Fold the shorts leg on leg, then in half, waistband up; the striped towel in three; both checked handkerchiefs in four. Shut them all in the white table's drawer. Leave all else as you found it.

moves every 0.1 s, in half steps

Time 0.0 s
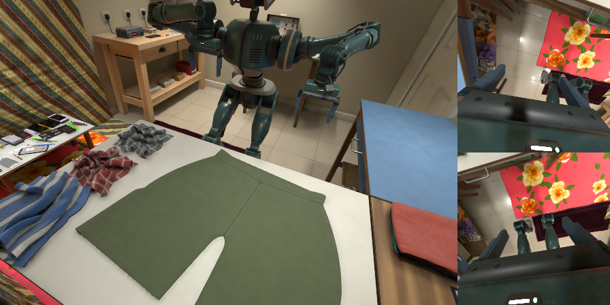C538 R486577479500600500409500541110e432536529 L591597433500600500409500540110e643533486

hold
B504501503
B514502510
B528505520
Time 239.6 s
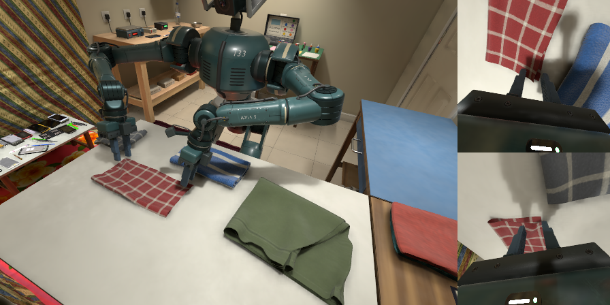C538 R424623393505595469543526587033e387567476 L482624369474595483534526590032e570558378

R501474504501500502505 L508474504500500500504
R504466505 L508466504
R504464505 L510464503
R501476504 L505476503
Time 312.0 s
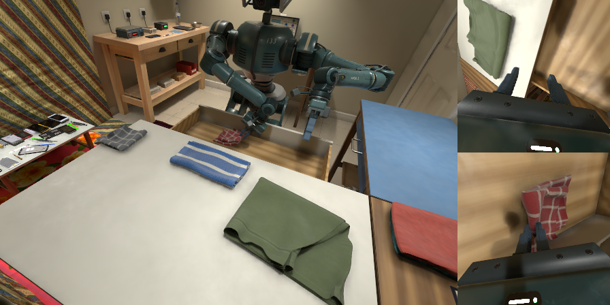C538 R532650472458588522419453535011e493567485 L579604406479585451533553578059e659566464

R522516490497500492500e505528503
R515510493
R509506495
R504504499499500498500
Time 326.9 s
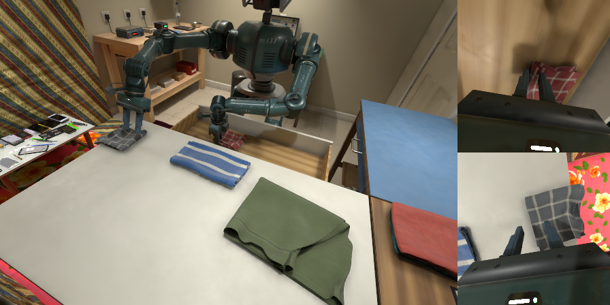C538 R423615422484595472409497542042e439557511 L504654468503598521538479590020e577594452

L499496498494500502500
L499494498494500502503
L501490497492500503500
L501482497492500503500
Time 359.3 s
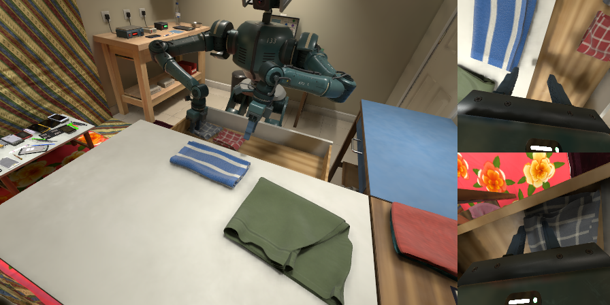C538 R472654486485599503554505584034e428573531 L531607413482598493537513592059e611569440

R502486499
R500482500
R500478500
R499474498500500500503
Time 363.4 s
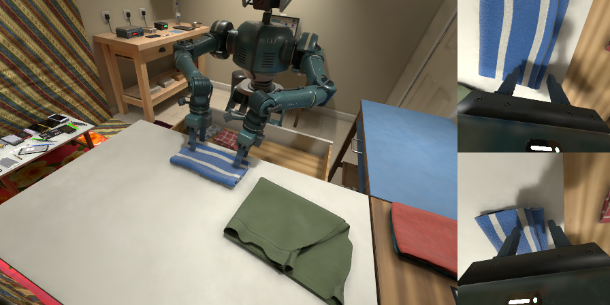C538 R484624416496599490541511591058e463564492 L524624396483598497546510588056e595574441

R499522498 L499522498
R498520501 L499520498
R498514501 L500514500
R498510501 L500510500
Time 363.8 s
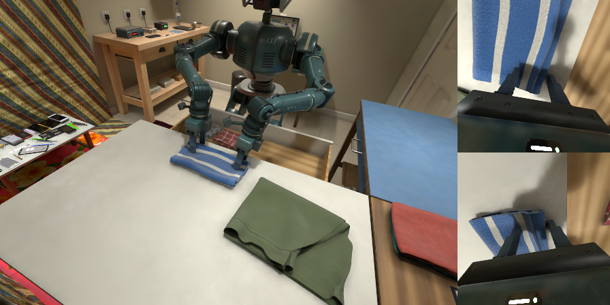C538 R484627416496599490540511591058e464566492 L524627396482598497546511588056e595576441

R500510500
hold
hold
R497506499502500499496 L499506498502500499496
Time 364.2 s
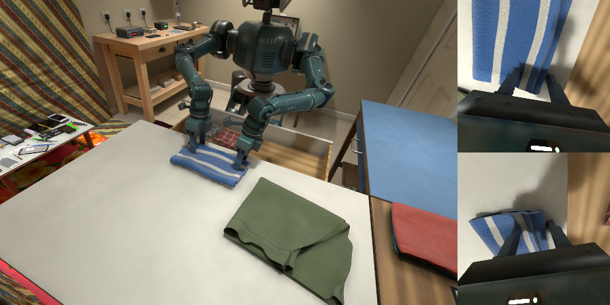C538 R484627416496599489540511591058e464566492 L524628396482598497546511588056e595576441

R497506497 L499504496
R496506495502500499496 L498504494500500500496
R496506495 L498504494
R496508495500500500496 L498506494500500500496
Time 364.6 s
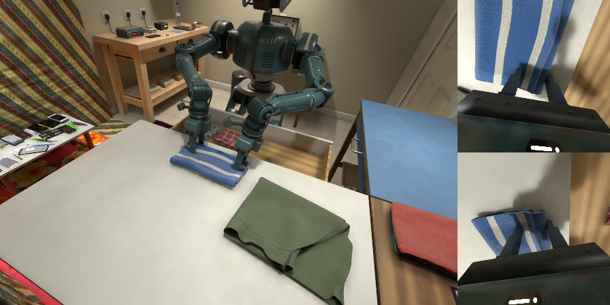C538 R483627415496599489540512591047e465566492 L523627395482598496546512588045e594576441

R496508495 L496504493
R499508496500500500496 L496504495500500500496
R498508494498500501500 L498506494498500501500
R498508494499500503496 L498506494498500501496
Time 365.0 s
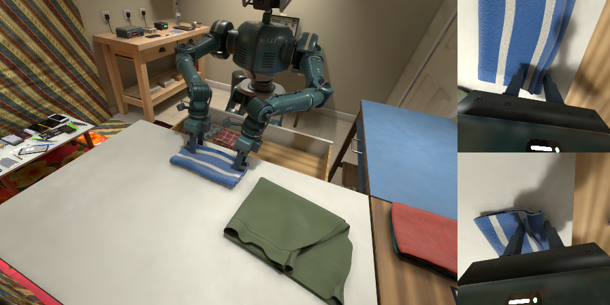C538 R483627413495599487540514590039e465566492 L522627394481598495545513588037e593576441

R496506495499500503500 L497506492498498501500
R496506495498500501496 L498504494496498501496
R496508495496500501500 L498506494
R496508495496500501496 L498506494496500501496
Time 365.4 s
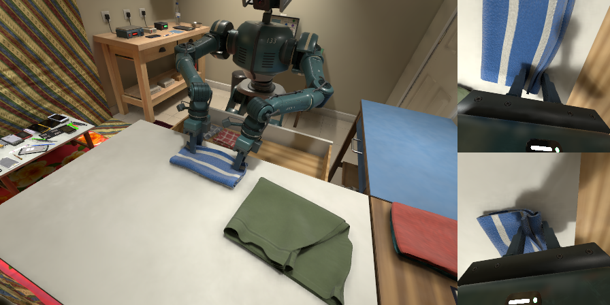C538 R482627412493599484540517590031e465566492 L522627393480598492545516588030e594576441

R496506495496500501500 L497506492496500501500
R496508495497500503496 L498506494495498504496
R496508493495500504500 L497506492495498504500
R499508496496500501496 L499506496496500501496
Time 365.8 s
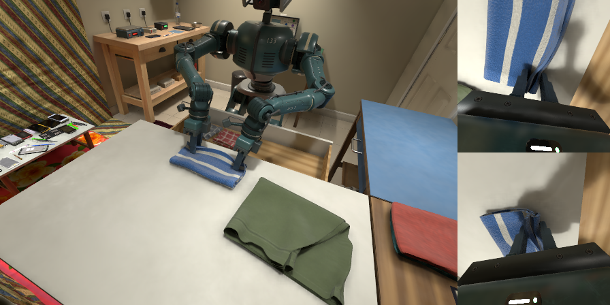C538 R482627411491598480540521589023e464566492 L521627392478597488544521588023e595576441

hold
R498508501502500499496 L502506499500500500496
hold
R501508502502500499496 L502506499502500499496
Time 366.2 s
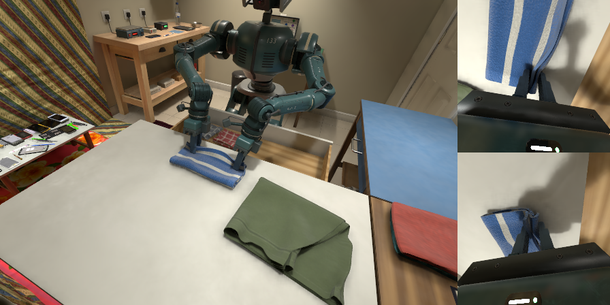C538 R482627411492598480540522589018e463566492 L521627392477597487544522587017e595576441

hold
R498508501502500499496 L502506499502500499496
hold
R499508503503500501496 L502508499501500497496
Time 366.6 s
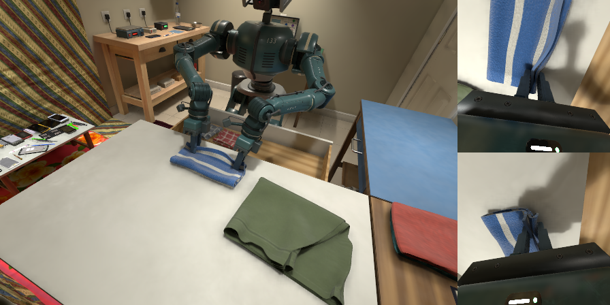C538 R482627411492598480540522589015e463566493 L521627392477597488544521587015e595576441

hold
L502508499502498499496
hold
R499510503502500499496 L502508499502500499505
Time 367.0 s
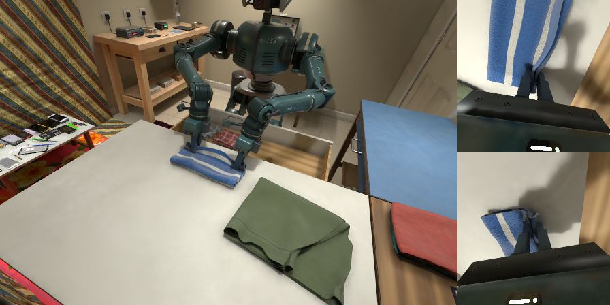C538 R482627411492598480540522589014e463565492 L521627392477597488543521588013e595576441

hold
R499510503502500499505
hold
R499508503 L501508502
R497508503 L501506502
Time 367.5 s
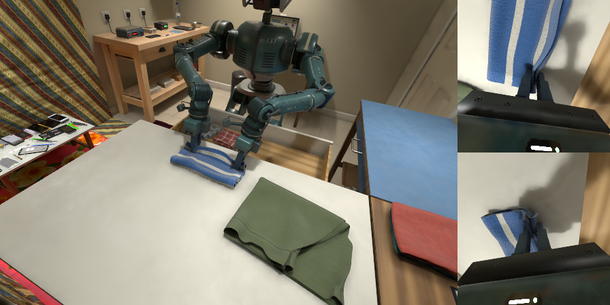C538 R482627411492598479540522589014e463566493 L521627392477597488544521587013e595576441

R493506504 L499504503e502492499
R492502507 L496502506
R489500510 L492498509500498500500
R487496511501502502500 L489496512
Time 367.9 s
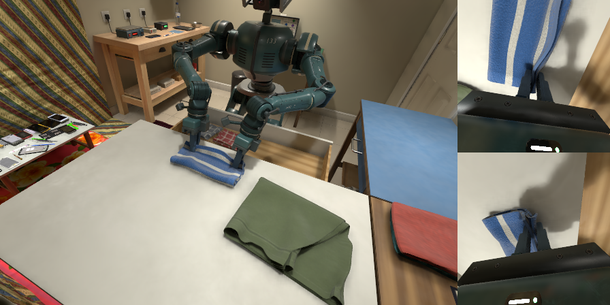C538 R481626412492598480540522589013e462565493 L520626393478597488543521588013e595575441

R486492513501502502505 L489492512498500501505
R484488516499500503500 L488488515
R483488518 L486486520498500501500
R482486521 L484486522498498501500
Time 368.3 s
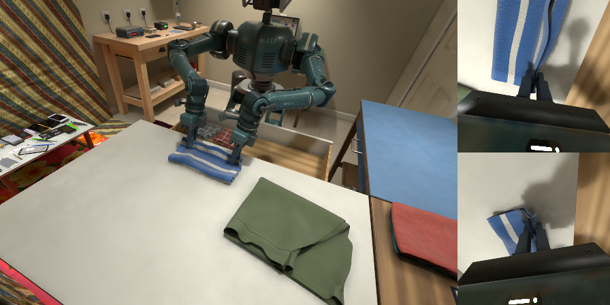C538 R478624415491597479540523589012e457564496 L517624396477596487543522587012e595575441

R481488524498500501500 L483488525498498501500
R481490525 L484490527498498501500
R480492528496498501500 L481492532496498501500
R479494532496498501500e461486528 L480494534
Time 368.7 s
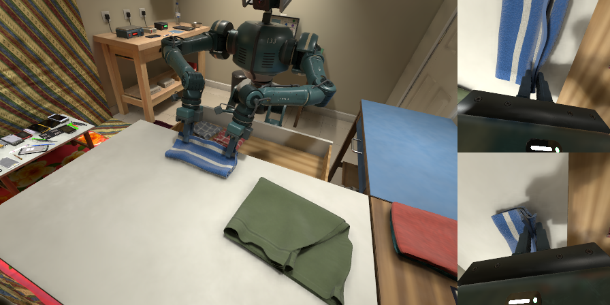C538 R474622421490597477539525589012e450562501 L513622403477596484542525588012e595574441

R481496536496498501500 L481498538496498501500
R482498540 L482498540
R481498542496500501500 L483498544497498503500
R481496544496500501500 L484498546
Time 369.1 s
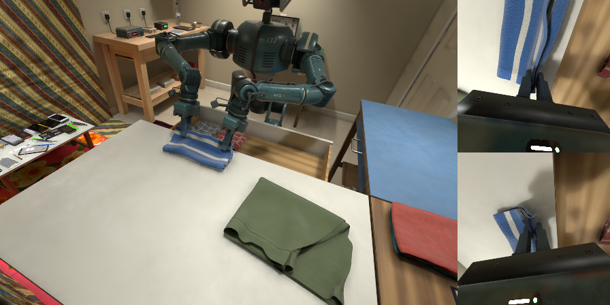C538 R470621428490596475538527588012e442560508 L510621410476595482540527587012e596575441

R486498545497498503500 L486500547496498501500
R488500544497498503500 L490500546496498501500
R491500543 L493500542496498501500
R496500539496500501500 L499500540496500501500
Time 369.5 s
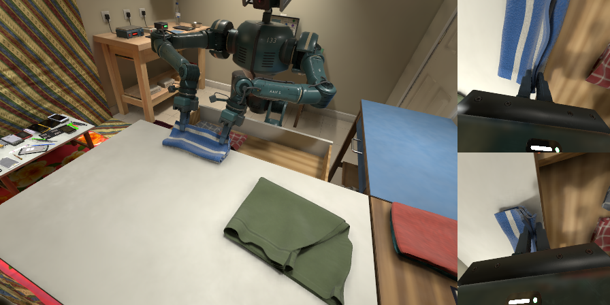C538 R468621438489595472537530588012e435559516 L508621420474594479539530587012e596576441

R500504538496498501500 L501504540496500501500
R505510539494498502500 L505510540494498502500
R507518540 L507518540494498502500
R509526539494500502500 L509526539494498502500
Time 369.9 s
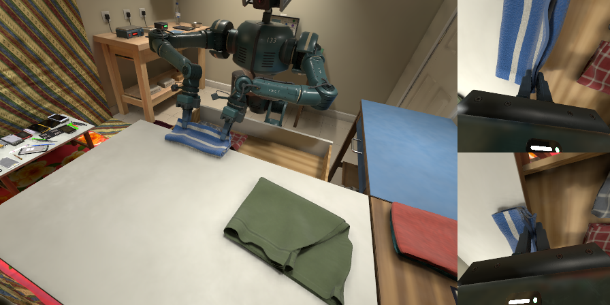C538 R469623446488594469536534587012e431560522 L509624429473593475538534586012e599578442

R508530535494500502500 L510532537494498502500
R509534533495498504500 L510534535494498502500
R508536529497498503500 L510536528
R508540523 L510540522
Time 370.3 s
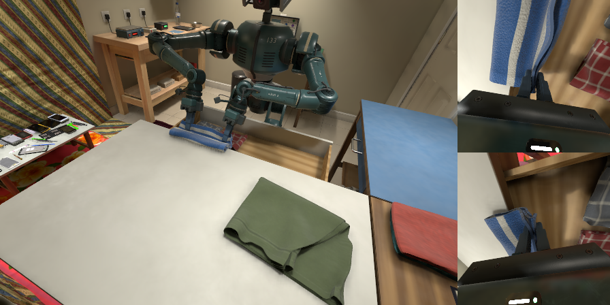C538 R470630453486593465534537586012e429563526 L511631436472592472536537586012e601582443

R506544519 L508546518
R508548516 L507548515e508518504
R508548516e502520499 L507550515
R506546513e503516497 L506546513
